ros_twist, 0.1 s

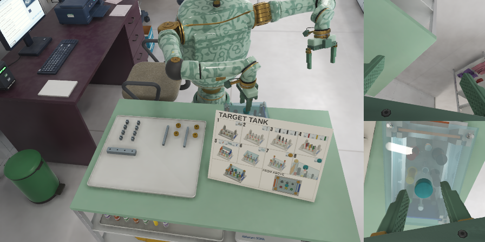R 480 -14 148, -1 1 -100, -100 -2 1, 46. L 428 379 231, 38 0 -92, 0 100 0, 110. Base. Camera 1312 -477 1056, -67 13 -73, 28 96 -8

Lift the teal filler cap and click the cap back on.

right_twist: {linear: {x: 0.001, y: 0.025, z: -0.013}, angular: {x: 0.02, y: 0.01, z: -0.15}}
right_gripper: {position: 0.046}
left_twist: {linear: {x: 0.000, y: 0.000, z: 0.000}, angular: {x: 0.00, y: 0.00, z: 0.00}}
left_gripper: {position: 0.110}
cmd_vel: {linear: {x: 0.000, y: 0.000}, angular: {z: 0.00}}
